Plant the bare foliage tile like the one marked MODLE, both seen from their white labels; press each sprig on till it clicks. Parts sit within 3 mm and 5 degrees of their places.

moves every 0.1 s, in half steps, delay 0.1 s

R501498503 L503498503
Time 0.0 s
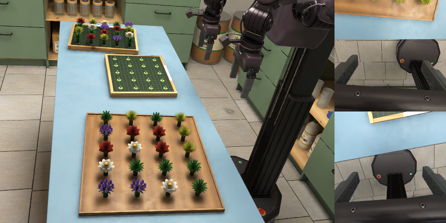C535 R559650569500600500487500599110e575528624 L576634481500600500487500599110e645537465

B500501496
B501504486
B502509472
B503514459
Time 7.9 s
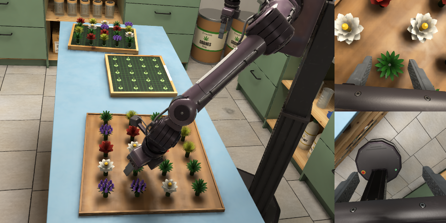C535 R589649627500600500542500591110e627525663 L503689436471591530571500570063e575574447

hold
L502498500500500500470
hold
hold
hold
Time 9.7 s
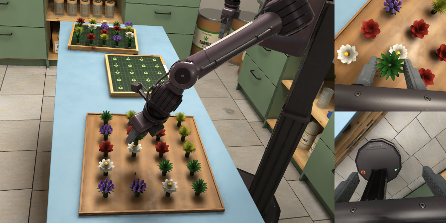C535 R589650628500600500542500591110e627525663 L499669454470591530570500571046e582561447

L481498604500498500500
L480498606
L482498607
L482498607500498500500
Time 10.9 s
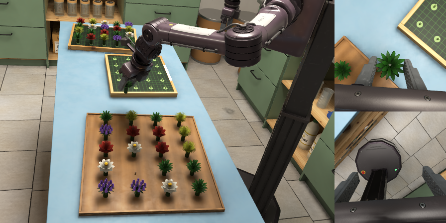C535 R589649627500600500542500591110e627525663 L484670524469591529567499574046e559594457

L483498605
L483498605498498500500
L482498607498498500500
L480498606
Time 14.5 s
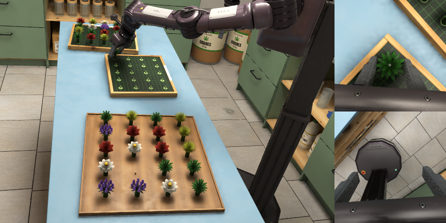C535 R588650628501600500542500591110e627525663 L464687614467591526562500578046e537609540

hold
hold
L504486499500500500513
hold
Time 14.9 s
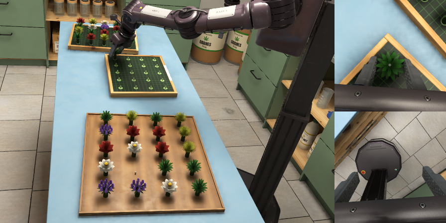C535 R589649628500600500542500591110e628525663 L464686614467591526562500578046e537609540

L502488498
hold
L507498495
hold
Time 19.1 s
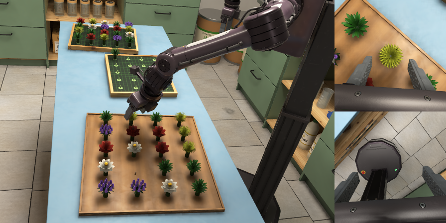C535 R589649628500600500542500591110e627525663 L495685495470591530571500570063e570577449

L497522510
L501510504
hold
hold
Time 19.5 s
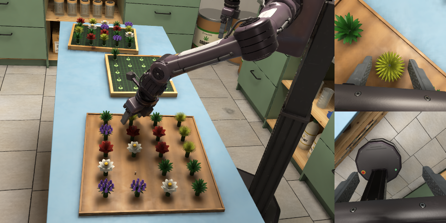C535 R589649627500600500542500591110e628525663 L494690496470591530571500570063e569581449

L502498500500500500470
L502498500
hold
hold
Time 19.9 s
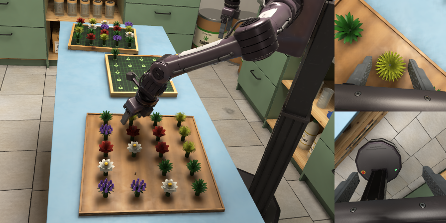C535 R589649628500600500542500591110e627525663 L494690496470591530571500570063e569581449

hold
hold
hold
hold
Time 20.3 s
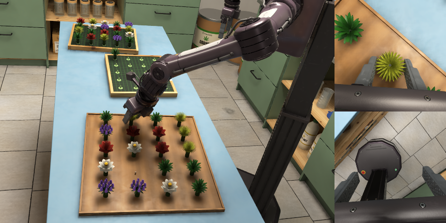C535 R589649627500600500542500591110e627525663 L494690496470591530571500570046e569581449

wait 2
L502480500
L502460502
L503436507
L504420517
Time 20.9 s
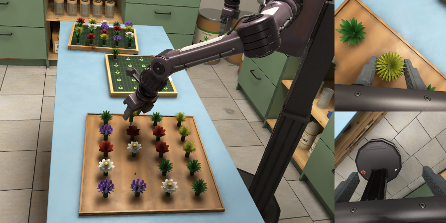C535 R589649627500600500542500591110e627525663 L494682497470591530571500570046e571576449

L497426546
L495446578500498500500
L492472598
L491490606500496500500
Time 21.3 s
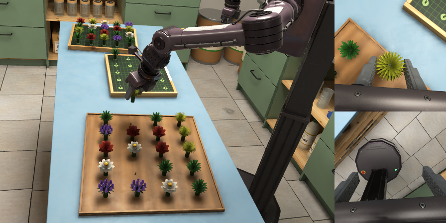C535 R589649628500600500542500591110e627525663 L492670512470591530570500571046e569579449

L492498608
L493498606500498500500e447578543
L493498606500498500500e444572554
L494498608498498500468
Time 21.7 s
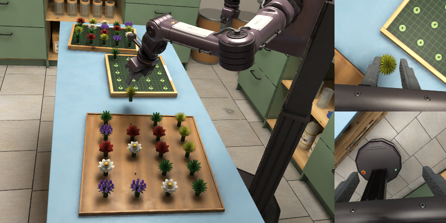C535 R589649627500600500542500591110e627525663 L490670536469591529569500573033e558596458

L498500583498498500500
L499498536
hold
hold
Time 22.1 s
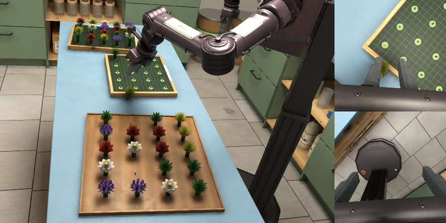C535 R589650628500600500542500591110e627525663 L489670547469591528568500573013e552602465

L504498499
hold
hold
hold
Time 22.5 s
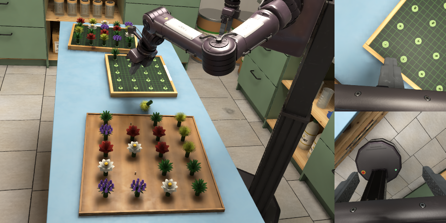C535 R589649628500600500542500591110e627525663 L489670546469591528568500573000e552602465

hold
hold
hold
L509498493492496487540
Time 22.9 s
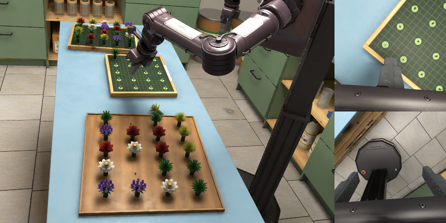C535 R589649627500600500542500591110e627525663 L489670546469591529568500573000e552602465

L518500486483492475540e463506543
L525498479480490471540e459490543
L533496470480488471540e465474533
L538494463482490471540e469450522
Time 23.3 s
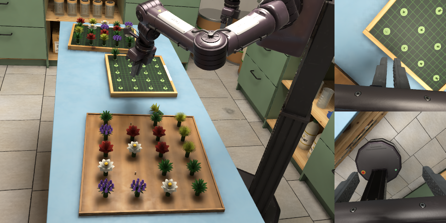C535 R589649628500600500542500591110e627525663 L494670542488598514562497578025e545600473

L543494458482492473540e471434516
L545492452482490473529e476426515
L550494449482490471500e484426512
Re498502502 L550500447482490471500e483438520
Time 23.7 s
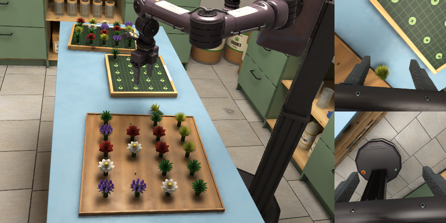C535 R589649627500600500542500591110e627525663 L503669531508600501555494583068e541584474

Re498502502 L550510449480490471500e482452528
L540522459478490471500e472470551
L526534477478490469500e459488571
L515536492480490469500e456496593
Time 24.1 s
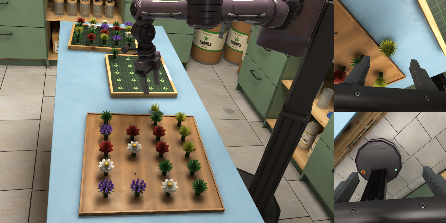C535 R589649627500600500542500591110e627525663 L511674522532594488547496588068e535577484

L512530498480490471500e460500605
L510520497480490471500e465504614
L512510498482490471500e478512624
L508502499487492480500e487514599
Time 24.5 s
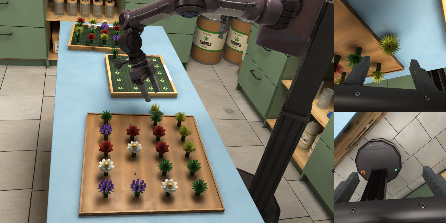C535 R589650628500600500542500591110e627525663 L513680522554581478539499592068e528578508

L504498501e497508550
hold
L504498499500500500500
hold
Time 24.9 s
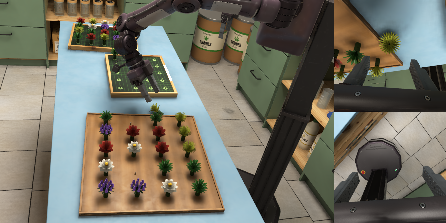C535 R589649628500600500542500591110e627524663 L513679522557579477538500593068e528578513

L504498501500500500494
L510506499495498503500
L517514496489494506500
L524528491485492506500
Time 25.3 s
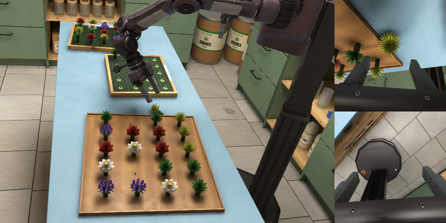C535 R589649628500600500542500591110e627524663 L515681522556579475536505593068e528579512

L530542488483492506500
L524546489487494506500
L513540494
L505530497
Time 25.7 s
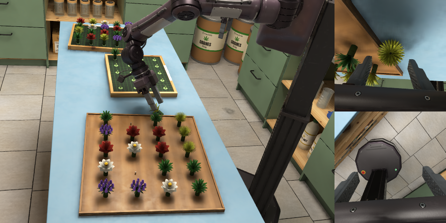C535 R589649628500600500542500591110e627524663 L519691519555578470531514594062e528585512

L502520498
L503510496
hold
hold
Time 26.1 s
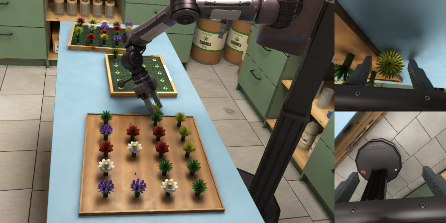C535 R589649628500600500542500591110e627524663 L519694519555578470531514594062e528587513

L504498501500500500470
hold
hold
hold
hold
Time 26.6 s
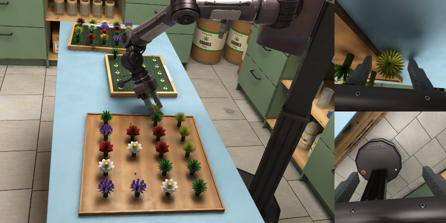C535 R589649628500600500542500591110e627524663 L519694519555578470531514594049e528587513

hold
hold
hold
L502496500500500500490
L502484500500500500490
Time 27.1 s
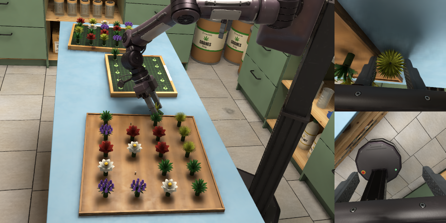C535 R589649628500600500542500591110e627524663 L519694519555578470531514594046e528587513

L504466499500500500490
L504440499
L502420502502500502500e500434484
L495412518507504509500e507416483
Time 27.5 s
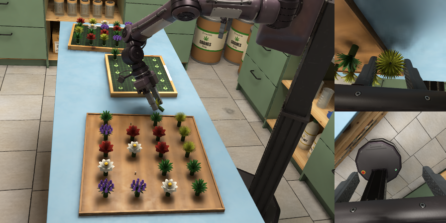C535 R589649628500600500542500591110e627524663 L518684519554579470531514594046e528577508

L488418539512508518500
L478446568515510522500
L469476588515510522500
L463494600515510522500
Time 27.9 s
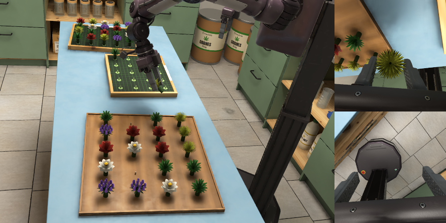C535 R589649627500600500542500591110e628525663 L514670530541588476535509593046e530566506

L463502604517510523500
L465504602517510523500
L465502602519510525500
L465500602519510525500
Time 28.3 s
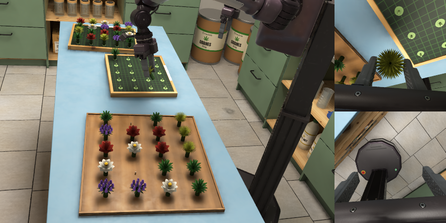C535 R589650628500600500542500591110e628525663 L505670553523596484542505591046e529566513

L465500600517510525500
L465500600517510525500
L463500602517510525500
L463500604517510523500
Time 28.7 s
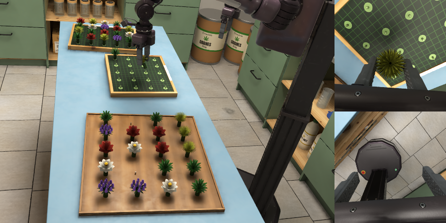C535 R589649628500600500542500591110e628525663 L497671576504600496548502588046e529568523

L465500602519510523500
L465498600519510525500
L466498596517510525500
L467496586517510525500
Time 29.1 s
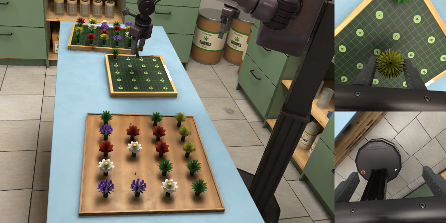C535 R589649628500600500542500591110e628525663 L488671599487599509554500584046e530572534

L473498573517510525500
L478498551519510525500e501506506
L485496530517510523500
L492496511510506514500
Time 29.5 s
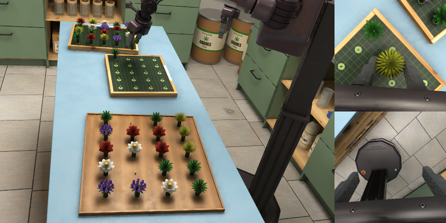C535 R589649628500600500542500591110e628525663 L483671614470593523561500579046e531573536

hold
hold
hold
hold
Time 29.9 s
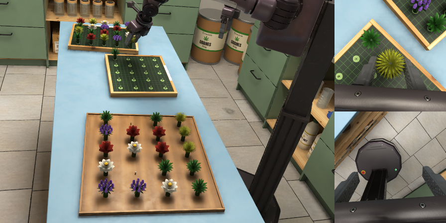C535 R589649628500600500542500591110e627525663 L482670615467591526562500578046e531573535

hold
L503498496
L503498494
hold
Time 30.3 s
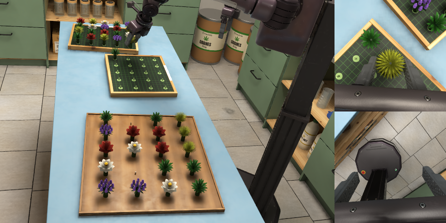C535 R589649628500600500542500591110e627525663 L482670615467591526562500578046e530573535

hold
hold
L497510508497500506500e503522521
L494522513493500507500e507536535
L497534510493500505500
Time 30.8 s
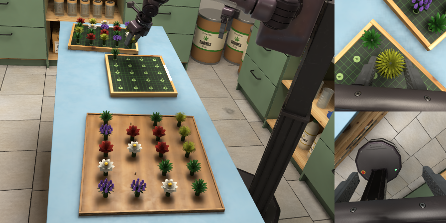C535 R589649628500600500542500591110e627525663 L481672616465591524562503578046e531576538

L500538502
L502538498
L501534496
L503530496
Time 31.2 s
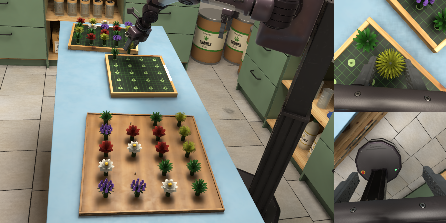C535 R589650628500600500542500591110e627525663 L481681617464591522562505578046e532582541

L503522496
L502512498
hold
hold
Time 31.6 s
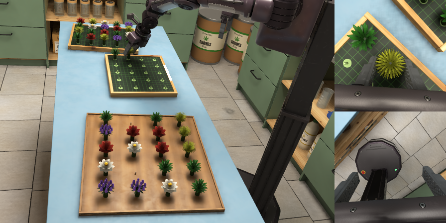C535 R589649628500600500542500591110e627525663 L480685617464590522562505578046e532585542

hold
L502512498
L502524498
L502526498
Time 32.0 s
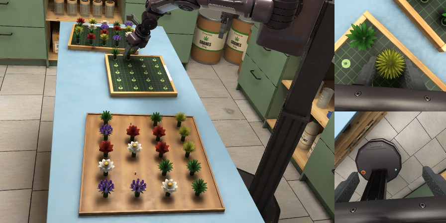C535 R589649628500600500542500591110e627525663 L480686617463590523562505578046e532586542

L504534499
L504536499
L505532497
L505512497
